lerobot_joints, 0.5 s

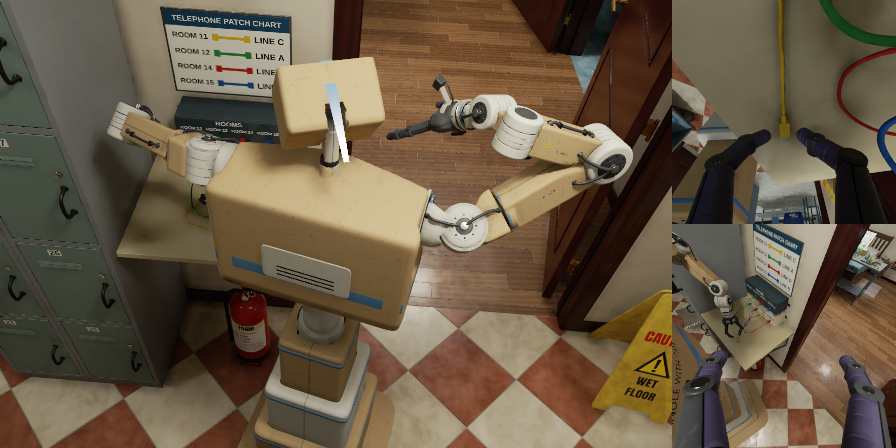R joints 127 49 -38 144 -78 33 -116, 248 -125 587, 48 64 -60, 84 -53 12, 126, tips 0 -74 146, 0 74 147. L joints 67 71 -115 110 -37 -6 -60, 234 343 42, 0 -33 -95, 100 0 0, 29, tips 0 23 146, 0 -23 147. Torso joints 710. Base. Camera -798 -248 1383, 64 18 -74, 32 -95 4
{"right_j1.pos": 127.3, "right_j2.pos": 49.0, "right_j3.pos": -38.3, "right_j4.pos": 143.6, "right_j5.pos": -77.8, "right_j6.pos": 33.3, "right_j7.pos": -116.1, "right_grip.pos": 100, "right_thumb_x.pos": 0.0, "right_thumb_y.pos": -74.4, "right_thumb_z.pos": 146.1, "right_index_x.pos": 0.0, "right_index_y.pos": 73.6, "right_index_z.pos": 146.7, "left_j1.pos": 67.5, "left_j2.pos": 70.6, "left_j3.pos": -115.5, "left_j4.pos": 110.3, "left_j5.pos": -36.6, "left_j6.pos": -5.6, "left_j7.pos": -59.7, "left_grip.pos": 23, "left_thumb_x.pos": 0.0, "left_thumb_y.pos": 22.6, "left_thumb_z.pos": 146.1, "left_index_x.pos": 0.0, "left_index_y.pos": -23.0, "left_index_z.pos": 146.6, "t1.pos": 709.9, "forward.pos": 0.0, "left.pos": 0.0, "turn_left.pos": 0.0}

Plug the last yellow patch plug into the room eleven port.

{"right_j1.pos": 127.3, "right_j2.pos": 49.0, "right_j3.pos": -38.3, "right_j4.pos": 143.6, "right_j5.pos": -77.8, "right_j6.pos": 33.3, "right_j7.pos": -116.1, "right_grip.pos": 100, "right_thumb_x.pos": 0.0, "right_thumb_y.pos": -74.4, "right_thumb_z.pos": 146.1, "right_index_x.pos": 0.0, "right_index_y.pos": 73.6, "right_index_z.pos": 146.8, "left_j1.pos": 62.9, "left_j2.pos": 66.2, "left_j3.pos": -115.9, "left_j4.pos": 105.8, "left_j5.pos": -31.9, "left_j6.pos": -6.4, "left_j7.pos": -60.5, "left_grip.pos": 9, "left_thumb_x.pos": 0.0, "left_thumb_y.pos": 13.1, "left_thumb_z.pos": 146.1, "left_index_x.pos": 0.0, "left_index_y.pos": -13.9, "left_index_z.pos": 146.6, "t1.pos": 709.9, "forward.pos": 0.0, "left.pos": 0.0, "turn_left.pos": 0.0}
